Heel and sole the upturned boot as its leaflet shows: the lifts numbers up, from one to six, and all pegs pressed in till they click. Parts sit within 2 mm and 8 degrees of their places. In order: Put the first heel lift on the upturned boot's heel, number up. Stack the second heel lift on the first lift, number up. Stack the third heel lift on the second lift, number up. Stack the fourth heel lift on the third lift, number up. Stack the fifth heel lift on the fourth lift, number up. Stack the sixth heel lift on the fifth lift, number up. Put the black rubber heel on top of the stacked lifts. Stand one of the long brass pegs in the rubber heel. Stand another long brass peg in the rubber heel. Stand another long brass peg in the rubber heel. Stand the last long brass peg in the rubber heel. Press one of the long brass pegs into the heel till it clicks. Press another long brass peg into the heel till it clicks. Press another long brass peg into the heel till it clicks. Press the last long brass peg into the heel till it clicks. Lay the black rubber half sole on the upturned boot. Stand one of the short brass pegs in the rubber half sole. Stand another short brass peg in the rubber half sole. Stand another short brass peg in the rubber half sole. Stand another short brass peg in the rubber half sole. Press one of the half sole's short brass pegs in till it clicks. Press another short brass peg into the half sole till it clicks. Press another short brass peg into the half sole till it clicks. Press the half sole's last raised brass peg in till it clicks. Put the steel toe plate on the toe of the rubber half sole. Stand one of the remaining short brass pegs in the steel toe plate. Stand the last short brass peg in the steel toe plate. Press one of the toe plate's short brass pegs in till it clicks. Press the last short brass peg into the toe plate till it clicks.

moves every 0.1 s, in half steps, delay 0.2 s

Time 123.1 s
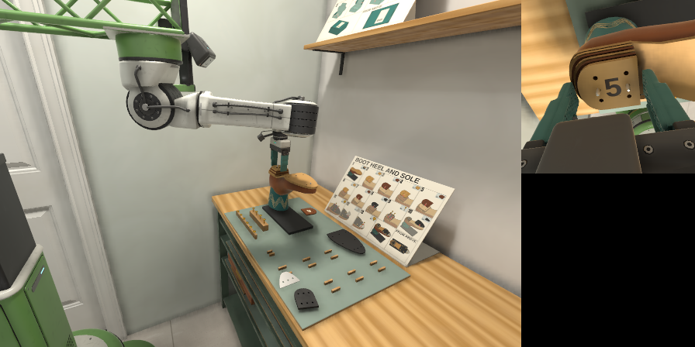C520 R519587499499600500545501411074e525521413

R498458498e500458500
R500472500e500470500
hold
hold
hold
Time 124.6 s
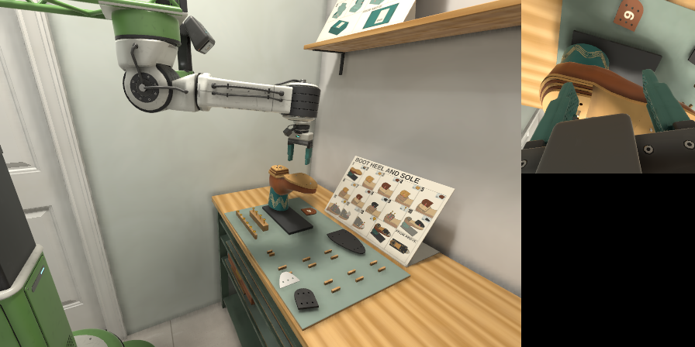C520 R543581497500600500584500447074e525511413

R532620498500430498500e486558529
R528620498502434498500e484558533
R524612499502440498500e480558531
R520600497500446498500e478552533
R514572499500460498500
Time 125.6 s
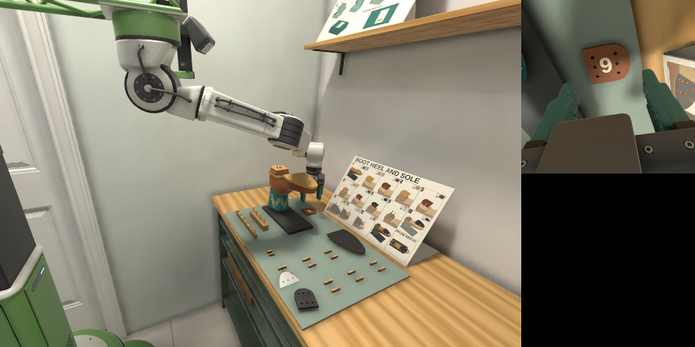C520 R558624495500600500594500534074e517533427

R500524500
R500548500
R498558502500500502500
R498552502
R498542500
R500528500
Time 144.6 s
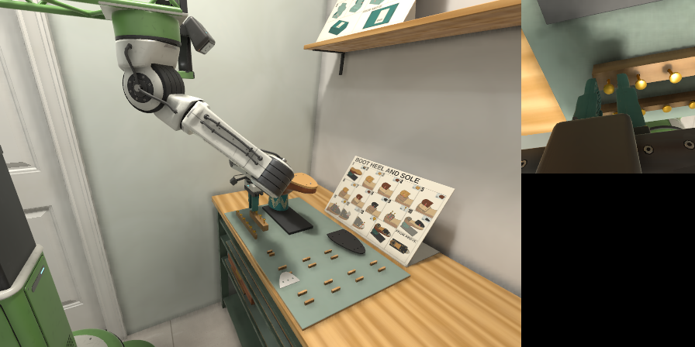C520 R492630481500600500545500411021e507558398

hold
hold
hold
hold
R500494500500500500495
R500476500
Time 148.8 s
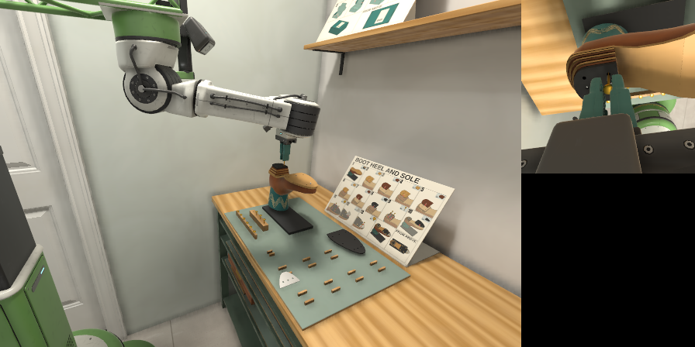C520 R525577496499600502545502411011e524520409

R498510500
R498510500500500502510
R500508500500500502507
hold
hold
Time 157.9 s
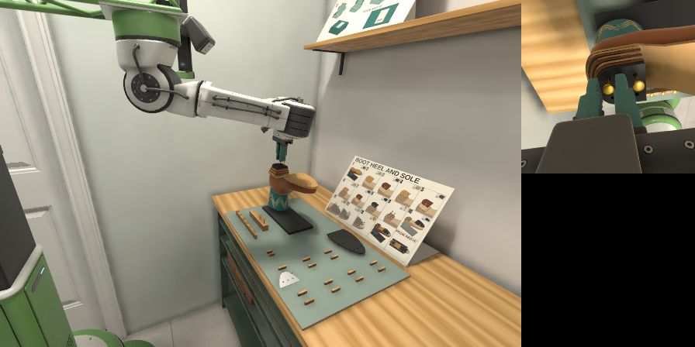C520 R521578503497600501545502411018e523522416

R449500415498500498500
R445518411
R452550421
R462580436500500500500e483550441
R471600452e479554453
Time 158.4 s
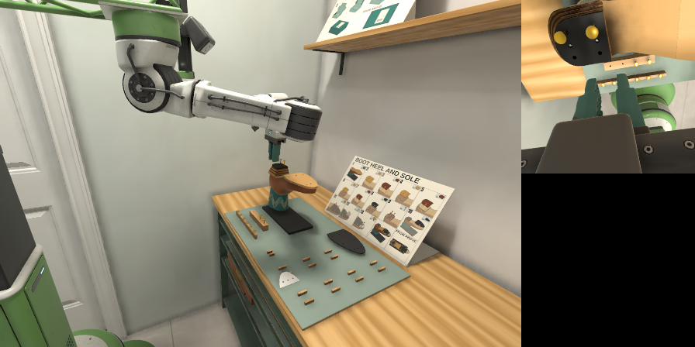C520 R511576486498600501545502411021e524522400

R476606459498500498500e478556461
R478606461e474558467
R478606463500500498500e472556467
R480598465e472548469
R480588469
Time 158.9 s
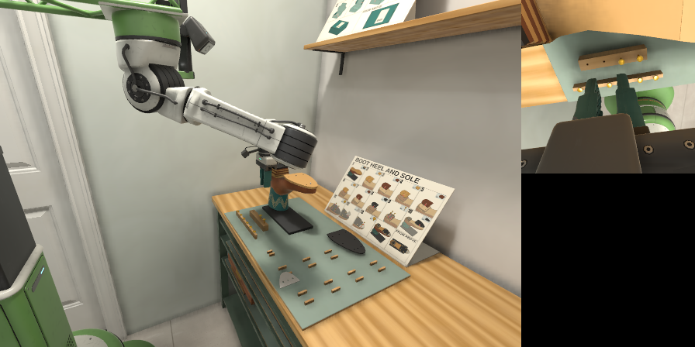C520 R504601473499600500545501411021e518537388

R485564477
R491540484500500498500
R498518492
R498506498
hold
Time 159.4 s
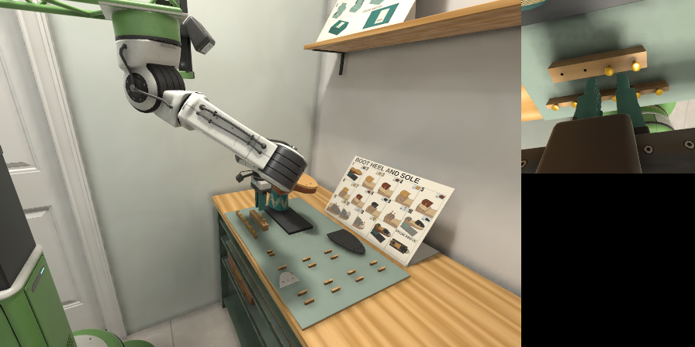C520 R499621466500600500545500411021e512547382

hold
R502518502
R504534504
R504536502
R502526500
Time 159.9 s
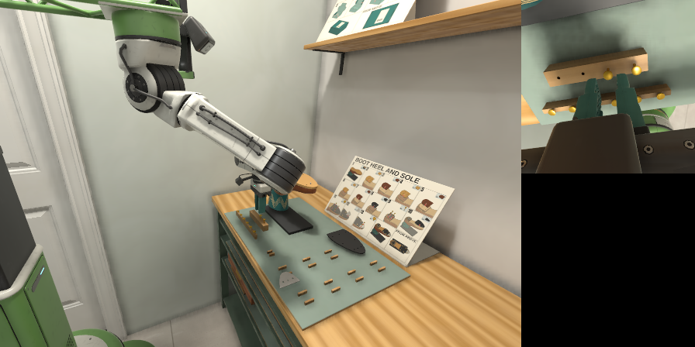C520 R500625466500600500545500411021e511548382

R500516500
R500508500500500500486
hold
R500500500
R500500500
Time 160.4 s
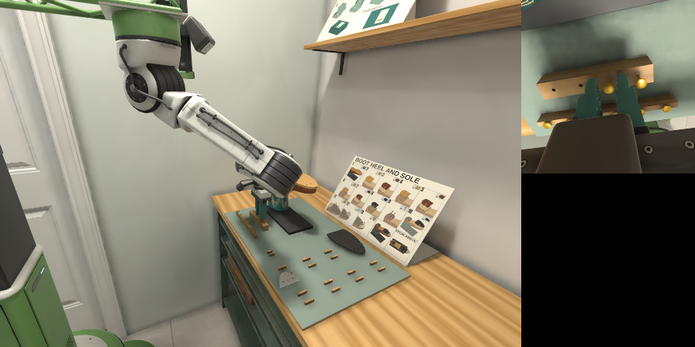C520 R500630466500600500545500411020e510551383

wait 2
R500496500500500500495
R500478500e510484499
R500454500
R504430506
R507416512
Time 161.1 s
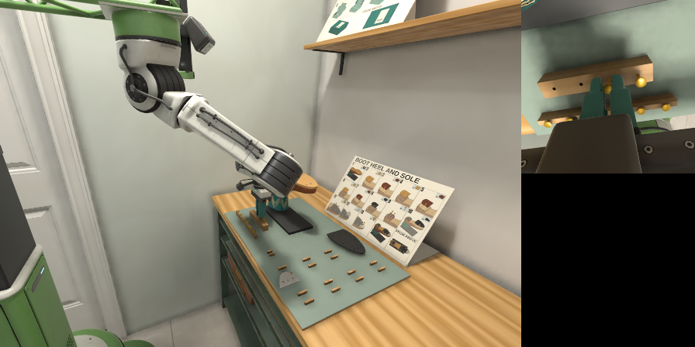C520 R500628466500600500545500411011e510550383

R513402521e527452517
R520392529e531444526
R522388533e532440530
R522388533e528442533
R522386531e526436533
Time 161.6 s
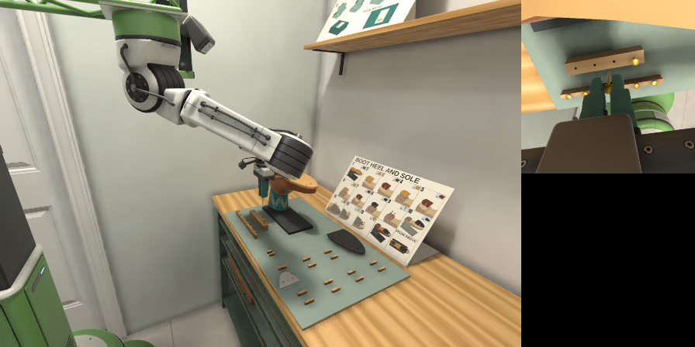C520 R503605470500600500545500411011e517539385

R522388531e524434533
R522390533e520434535
R522398537e516438539
R531428546
R537462556
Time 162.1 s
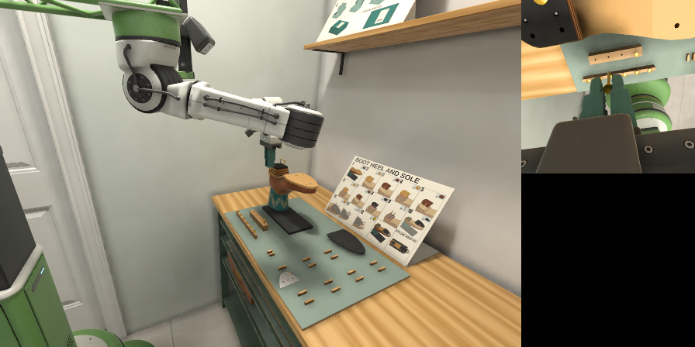C520 R509575479500600500545500411011e523522394

R537496554
R530520542
R519532525
R509530512
R500518504
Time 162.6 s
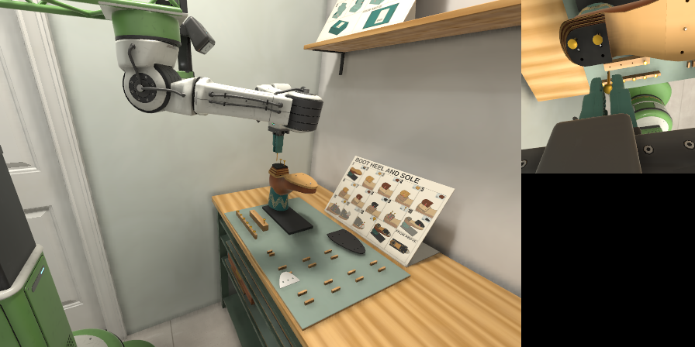C520 R517567491500600500545500411011e525516406

hold
hold
hold
R502502500
R502506500502500500500
R500510500
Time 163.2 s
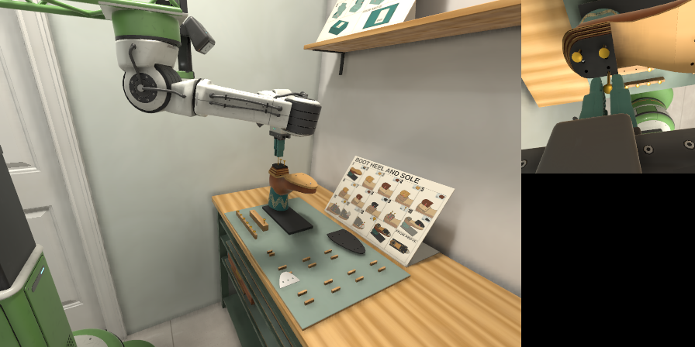C520 R518571493500600500545500411011e524519407

R500510498502500500500
R500510500
R500510500
R500510500e500500498
R500510500
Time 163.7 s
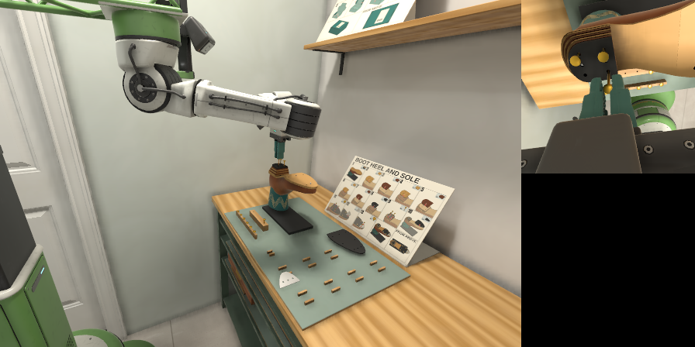C520 R519574493500600501545501411011e524521406

R500510500
R498512500
R500510500
R500510500
R500510500
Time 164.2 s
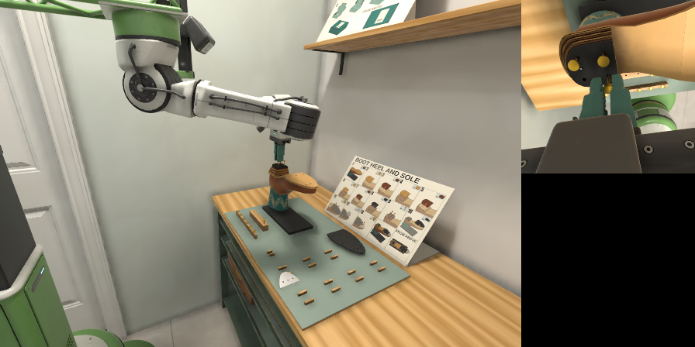C520 R519577493500600501545501411011e524522406

R500512498
R500510498500500500510
R500506500500500500507
hold
hold
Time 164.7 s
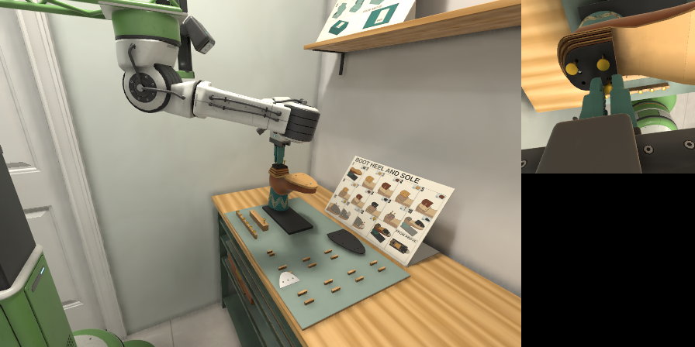C520 R519579493500600502545501411011e523523406

hold
hold
hold
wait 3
R498484494500500500503
R493470484
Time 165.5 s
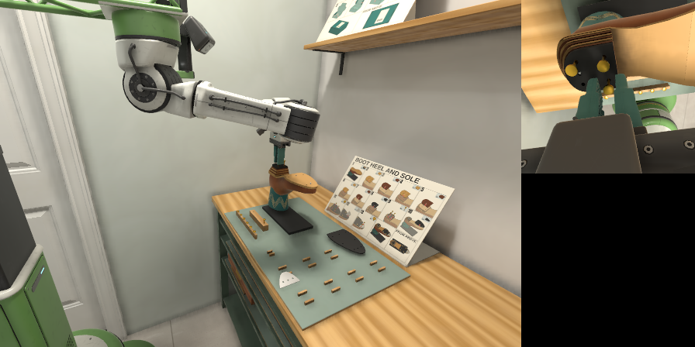C520 R519579493500600502545501411018e523523406

R482470459
R470482432e500490436
R461496410
R457512402
R461544414498500502500
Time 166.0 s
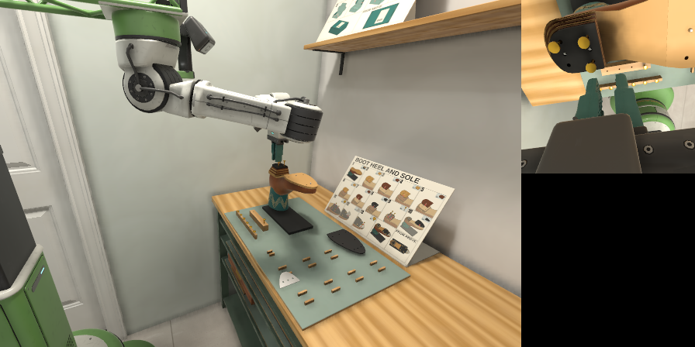C520 R515574485500600502545501411021e524521398

R470574432
R477598453e474552455
R484608467498500500500
R489610475
R489610477
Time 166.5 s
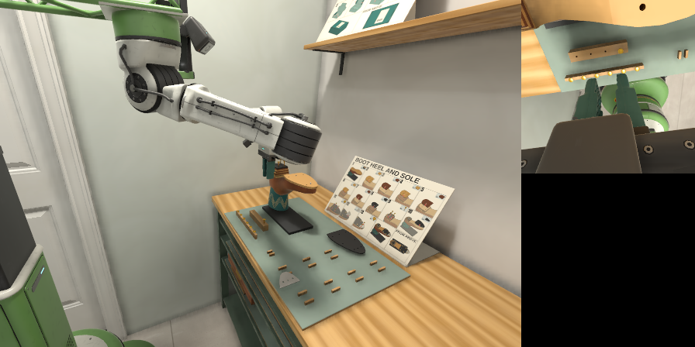C520 R506588465500600501545501411021e518531379

R491602476e471548482
R491590478e475538485
R493566484e481528491
R496542492
R500520496
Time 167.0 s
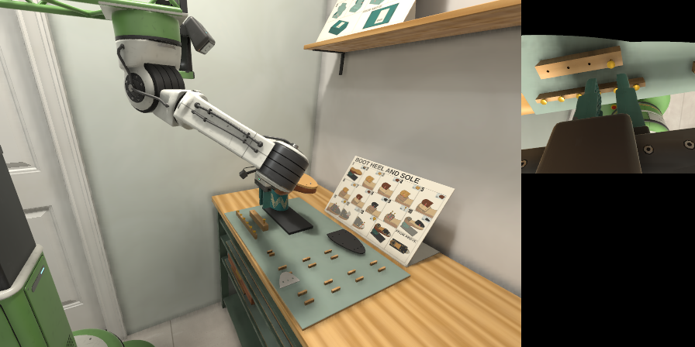C520 R504616458500600500545500411021e511544374

hold
hold
hold
R502518502
R506534504
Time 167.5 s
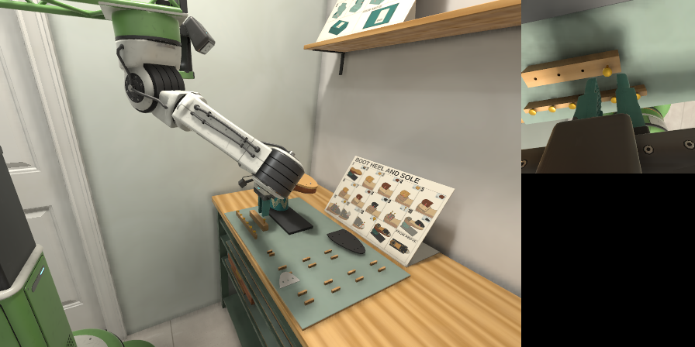C520 R503622457500600500545500411021e509547373

R506536504
R504528500
R500516500
R500508500500500500486
hold
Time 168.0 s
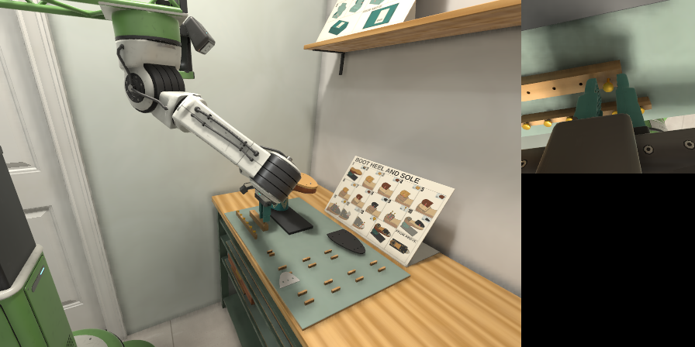C520 R504629458500600500545500411021e508550374

hold
hold
hold
hold
R500496500500500500495
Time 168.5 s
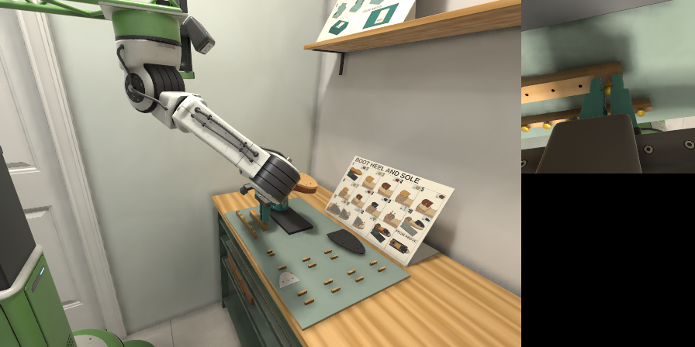C520 R504630458500600500545500411010e507551375

R498476500
R498452500e514476497
R500430502e520464497
R502414504e522458499
R502398508e524454503
R503388512e527448509
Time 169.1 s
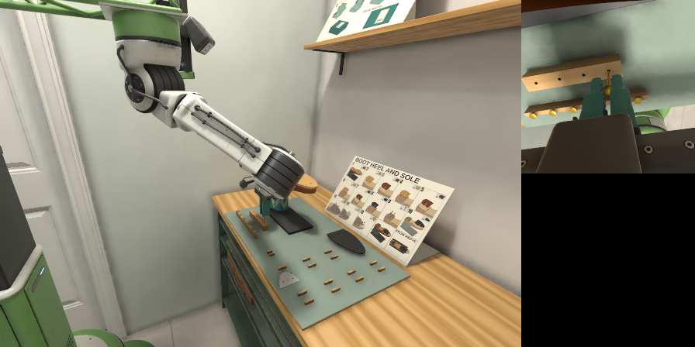C520 R504621458500600500545500411010e510546374

R503382514e529444514
R503382514e529438516
R503382514
R505384520
R510392538
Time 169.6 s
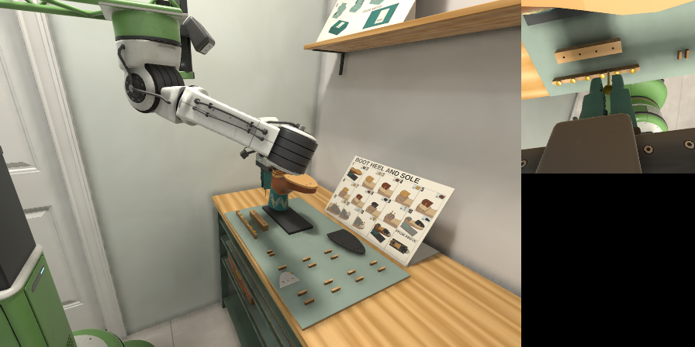C520 R505592461500600501545500411011e517532375

R515406559
R521436585e525452591
R526466603e520466601
R528490611
R528504607
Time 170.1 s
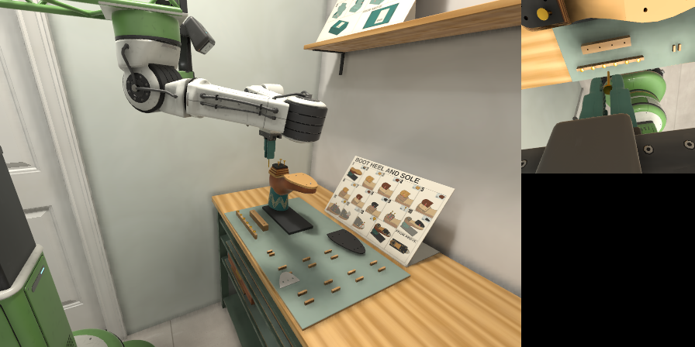C520 R508566474500600500545500411011e524517390

R523514587
R515522561
R510528534
R505530514
R502520504
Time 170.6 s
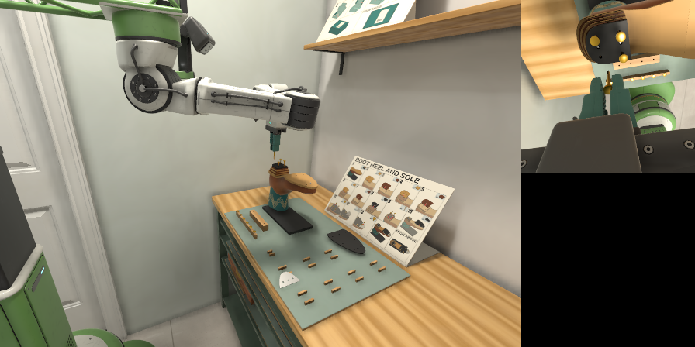C520 R514567498499600500545500411011e524516413

hold
hold
hold
R500502498
R500506498
R502510500
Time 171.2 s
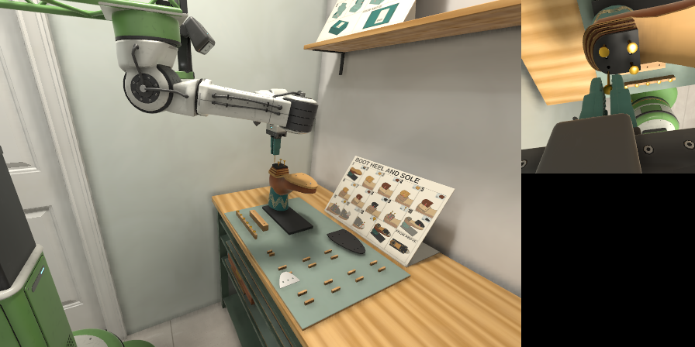C520 R515571500500600500545500411011e524519414

R502510500498500500500
R500510500
R498512500e500500500
R498512500
R500510500
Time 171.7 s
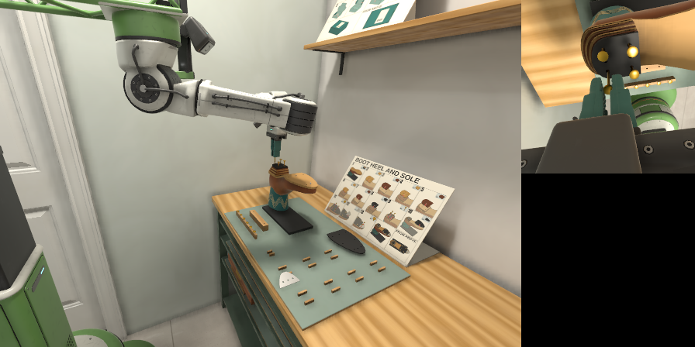C520 R515574500500600499545500411011e524520415

R500510500
R500510500
R500510500
R500512500
R500510498
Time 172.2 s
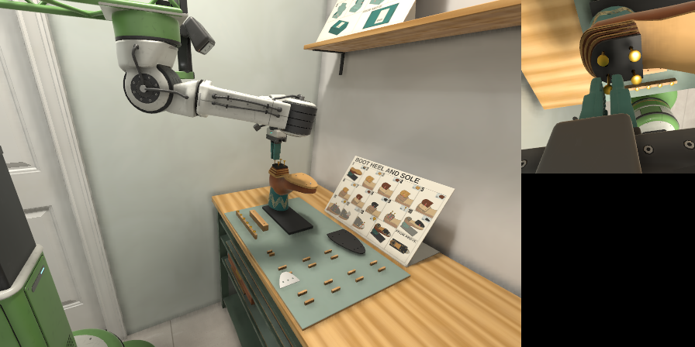C520 R515577500500600499545500411011e523521415

R498510498
R498510500500500500510
R500508500500500502507
R500504500
hold
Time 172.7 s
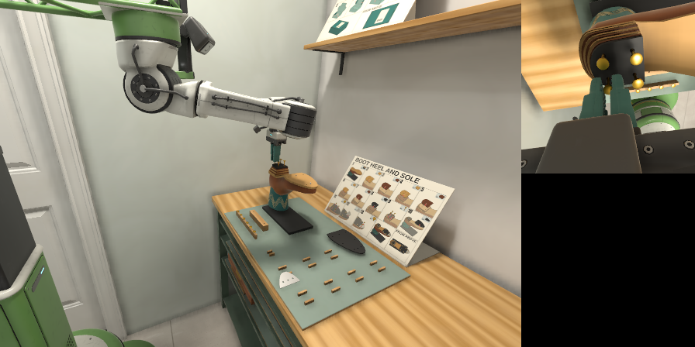C520 R515579500500600500545500411011e523522414

hold
hold
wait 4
R500484500500500498500
R500474500500500498483
R500478500
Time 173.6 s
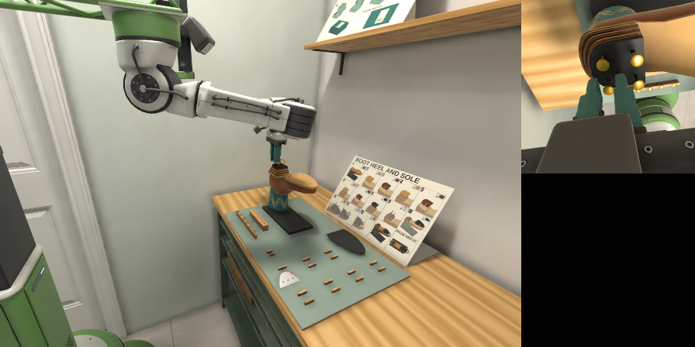C520 R515579500499600500545500411018e523523414

hold
hold
hold
hold
hold
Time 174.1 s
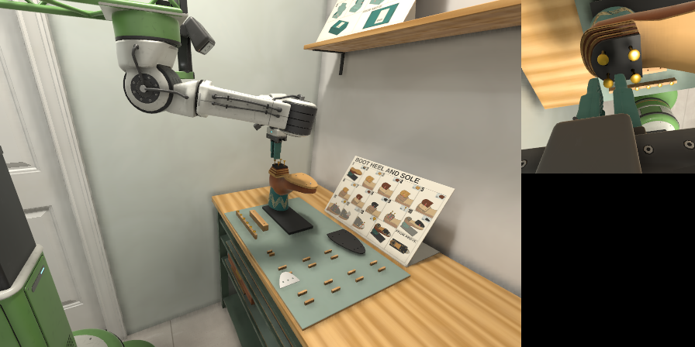C520 R515576500500600500545500411011e523521414

hold
R498500498
R498508498
R500516500
R500522500
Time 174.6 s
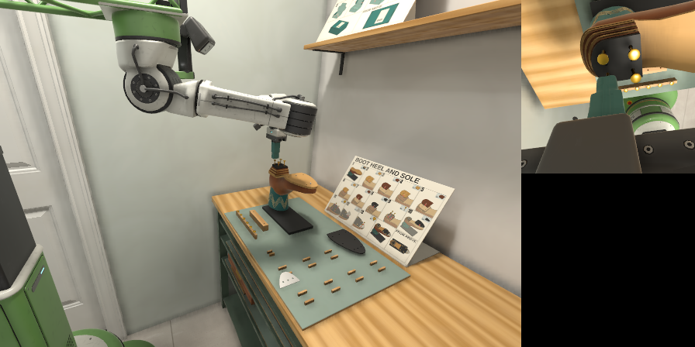C520 R515576500500600500545500411000e523521414

R498522500e498508500
R498530498500500500500e498510498
R498534498
R498534498
R498530498
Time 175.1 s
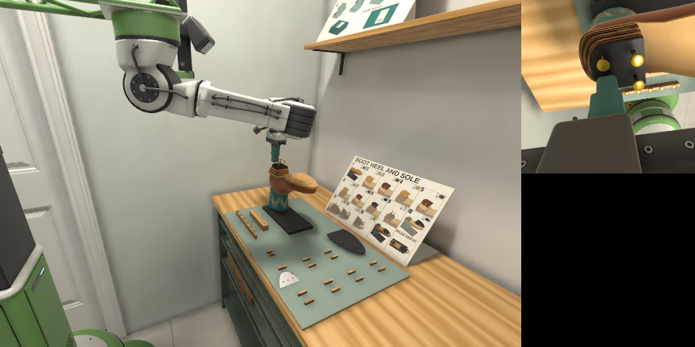C520 R515580500500600500545500411000e523523414

R498522498
R498514498
R498496498
R498474498
R504456502
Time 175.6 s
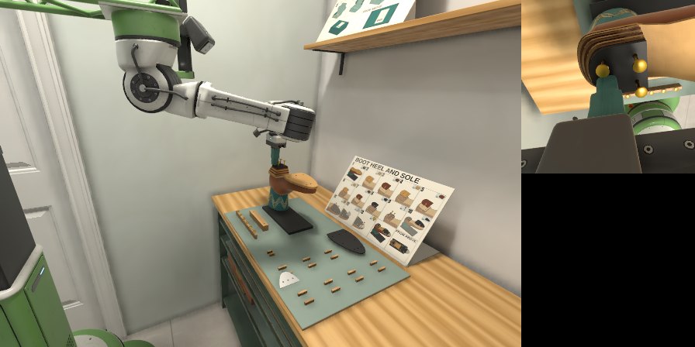C520 R515583500500600500545500411000e523524414

R510454505
R525472513e503476512
R535492518e501484516
R529510514
R514518507
